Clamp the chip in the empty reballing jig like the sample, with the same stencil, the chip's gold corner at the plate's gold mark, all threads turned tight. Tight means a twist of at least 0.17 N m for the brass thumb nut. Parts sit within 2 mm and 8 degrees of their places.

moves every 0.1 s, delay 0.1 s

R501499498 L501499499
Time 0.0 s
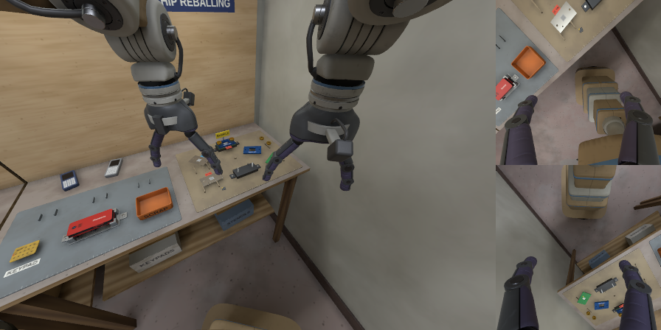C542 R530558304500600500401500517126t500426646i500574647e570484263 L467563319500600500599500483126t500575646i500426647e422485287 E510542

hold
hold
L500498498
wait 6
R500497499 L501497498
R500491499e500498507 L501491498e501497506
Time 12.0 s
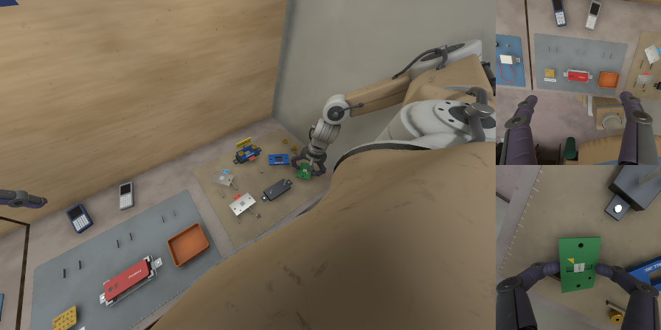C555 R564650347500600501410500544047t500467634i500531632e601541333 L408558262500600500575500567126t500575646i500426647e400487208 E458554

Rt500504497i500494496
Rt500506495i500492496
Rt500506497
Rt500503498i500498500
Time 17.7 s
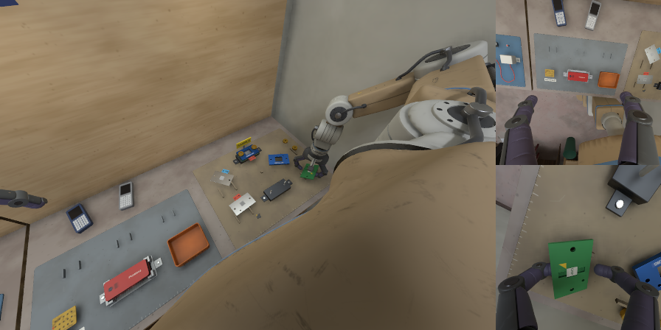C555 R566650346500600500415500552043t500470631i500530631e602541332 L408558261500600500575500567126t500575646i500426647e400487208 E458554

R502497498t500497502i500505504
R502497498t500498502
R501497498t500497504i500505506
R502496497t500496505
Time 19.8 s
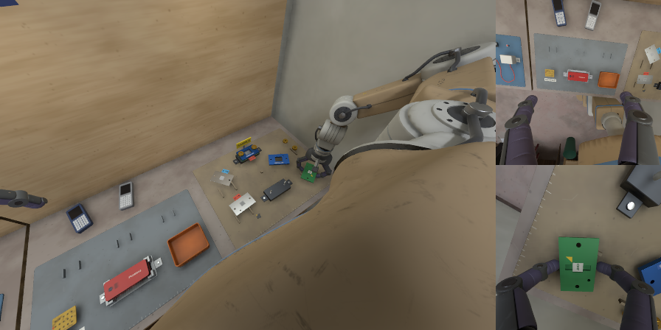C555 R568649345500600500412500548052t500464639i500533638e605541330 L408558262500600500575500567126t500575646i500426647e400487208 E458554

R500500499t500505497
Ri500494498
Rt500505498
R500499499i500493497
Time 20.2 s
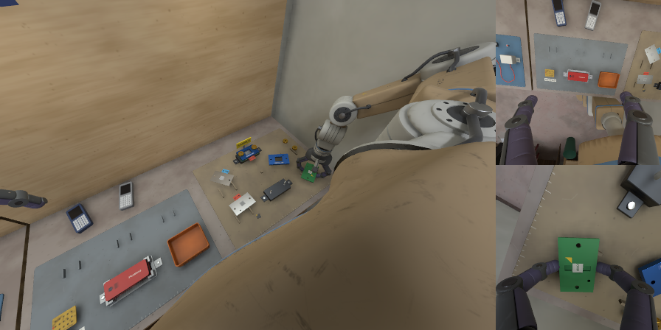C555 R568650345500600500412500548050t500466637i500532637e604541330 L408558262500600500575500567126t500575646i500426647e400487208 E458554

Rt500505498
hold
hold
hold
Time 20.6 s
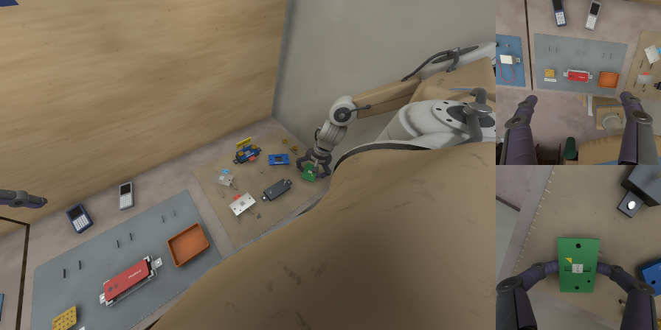C555 R568650345500600500412500548050t500465636i500532636e604541330 L408558262500600500575500567126t500575646i500426647e400487208 E458554

R500497499
R500496499
R500494499t500506498i500493497
R500492499
R500492498
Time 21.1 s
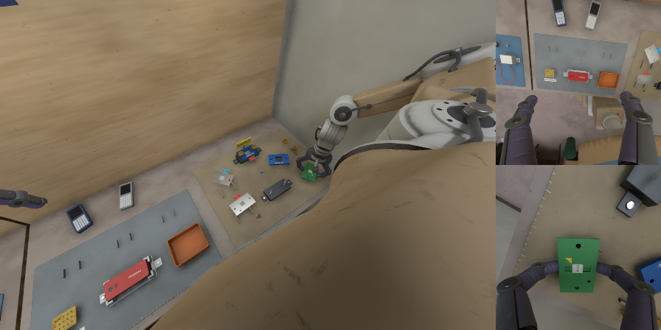C555 R568649345500600500412500548049t500466636i500532636e605541330 L408558261500600500575500567126t500575646i500426647e400487208 E458554

R500492498
R500494499
R500496499
R500497499
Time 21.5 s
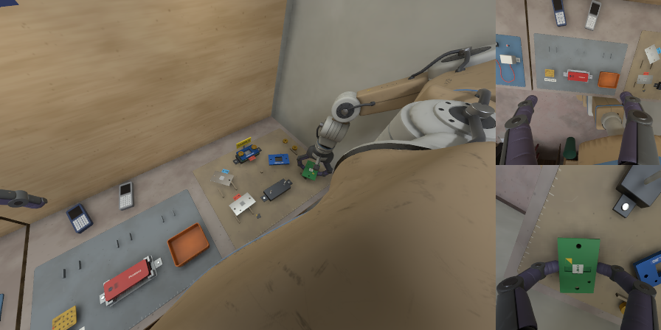C555 R568646345500600500412500548049t500466635i500532635e606541328 L408558262500600500575500567126t500575646i500426647e400487208 E458554

hold
hold
R500495498
R499492498
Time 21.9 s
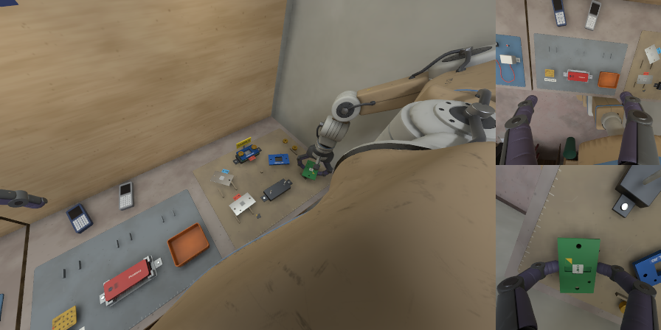C555 R569645345500600500412500548049t500466635i500532635e607541328 L408558262500600500575500567126t500575646i500426647e400487208 E458554

R496487497500501500500
R490484494500503500500
R477488486500509500500
R464493479501514499500
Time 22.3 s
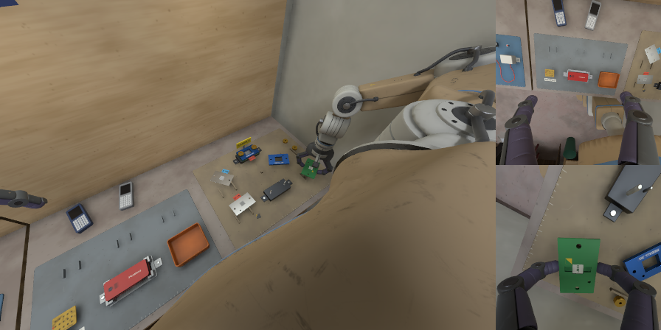C555 R563641342500600500416500554049t500466635i500532635e605540329 L408558262500600500575500567126t500575646i500426647e399487208 E458554

R455496474501517499500
R450497471501518500500
R450498471501519500500
R454499473501518500500
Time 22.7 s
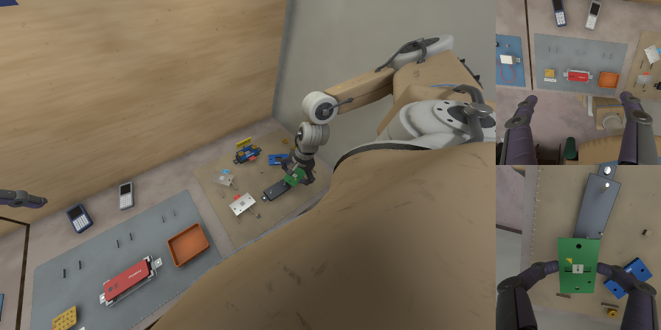C555 R545640332501600502430500571049t500466635i500532635e592541340 L408558262500600500575500567126t500575646i500426647e400487208 E458554

R465499479501514500500
R475500484500510501500
R488502492500506501500
R497503497500502500500
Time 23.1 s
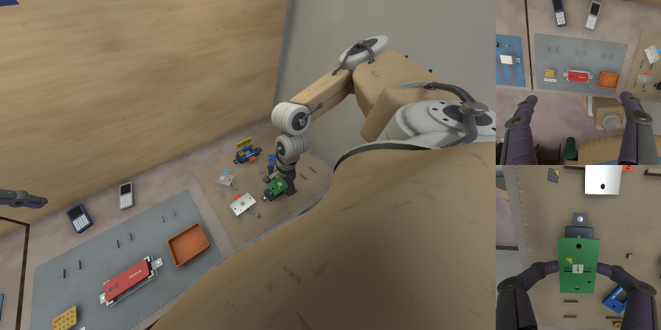C555 R532640325502600503444499583049t500466635i500532635e570544349 L408558261500600500575500567126t500575646i500426647e400487208 E458554

hold
hold
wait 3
R500499499
R500500499
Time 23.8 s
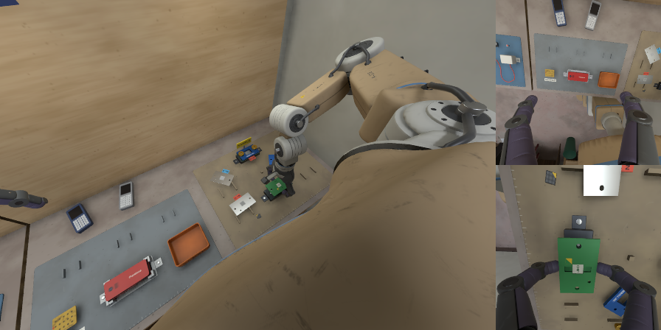C555 R531641325502600502445499583049t500466635i500532635e568545349 L408558261500600500575500567126t500575646i500426647e400487208 E458554

R500501499
R501502498
R501502498
R500502499
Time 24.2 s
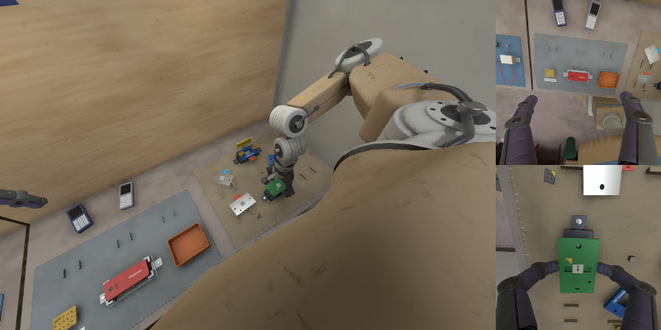C555 R532643325502600502445499583049t500466635i500532635e568546349 L408558261500600500575500567126t500575646i500426647e400487208 E458554

hold
hold
hold
R500501499
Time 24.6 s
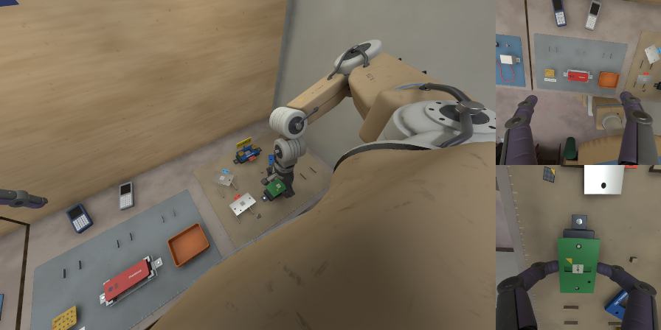C555 R532643325502600502445499583049t500466635i500532635e568546349 L408558261500600500575500567126t500575646i500426647e400487208 E458554

R500503499500500501500
R500505498
R500507498
R500507499
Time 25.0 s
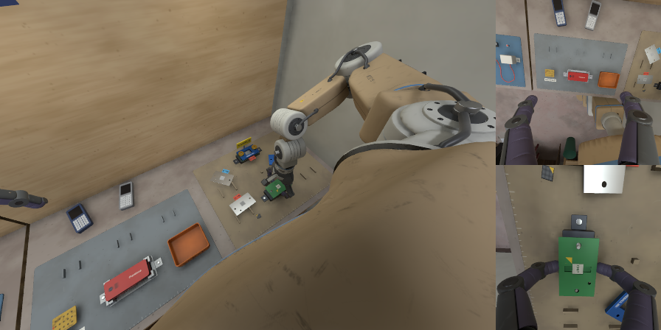C555 R532645325501600502445499583049t500466635i500532635e568547349 L408558262500600500575500567126t500575646i500426647e400487208 E458554

R500506499501500500500
R500504498
R500501499t500504498i500494498
Rt500501499i500498499
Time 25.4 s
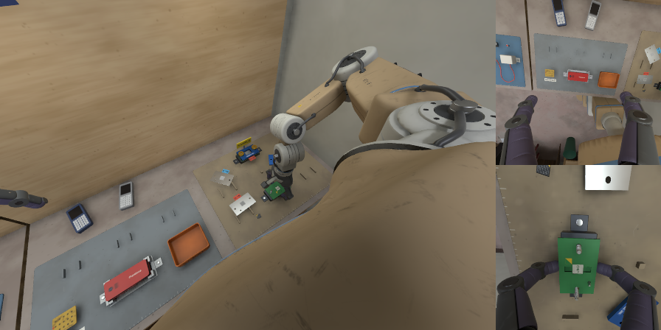C555 R532649325501600503445498583049t500466635i500532635e568550349 L408558262500600500575500567126t500575646i500426647e400487208 E458554

R500499499t500499502i500501502
Rt500498504i500503505
hold
Ri500501502
Rt500498501i500501500
Rt500498500i500502500
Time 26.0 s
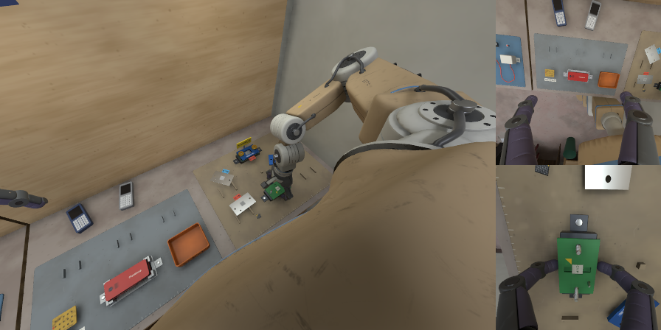C555 R531649325501600503445498583055t500463639i500535639e568550349 L408558262500600500575500567126t500575646i500426647e400487208 E458554

hold
Ri500502500
Ri500502500
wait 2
R500495498
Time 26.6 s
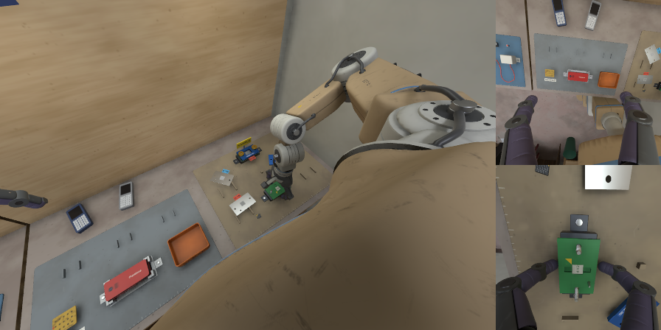C555 R531649325501600503445498583060t500462639i500538639e568550349 L408558262500600500575500567126t500575646i500426647e400487208 E458554

R500491498500499500500t500502497i500494492
R497487495500494500500t500511491i500488491
R493486489500486500500i500489493
R486490480499473499500t500508495i500490498
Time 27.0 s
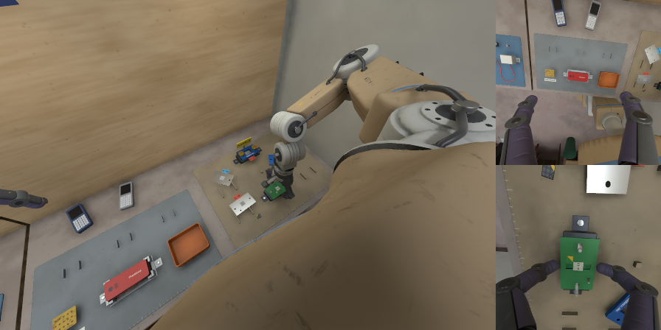C555 R531645323501600503439498579044t500469633i500530632e566548349 L408558261500600500575500567126t500575646i500426647e400487208 E458554

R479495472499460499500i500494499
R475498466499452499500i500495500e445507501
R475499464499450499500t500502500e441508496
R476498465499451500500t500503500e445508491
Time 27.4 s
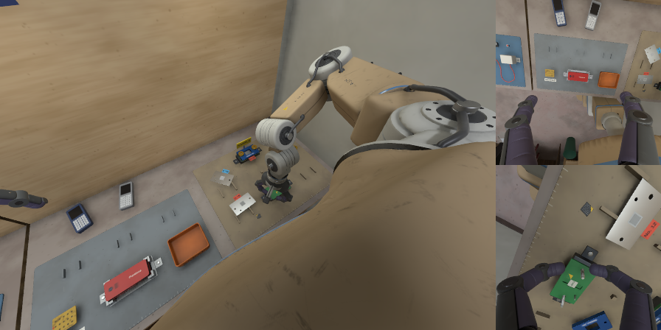C555 R523644313500600502408500539033t500473630i500522631e551550350 L408558262500600500575500567126t500575646i500426647e400487208 E458554

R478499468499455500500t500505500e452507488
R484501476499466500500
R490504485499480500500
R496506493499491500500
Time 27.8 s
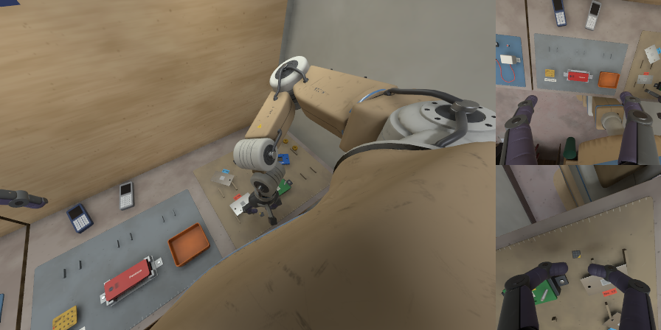C555 R514644301500600501403500474026t500478630i500521631e530554345 L408558261500600500575500567126t500575646i500426647e400487208 E458554

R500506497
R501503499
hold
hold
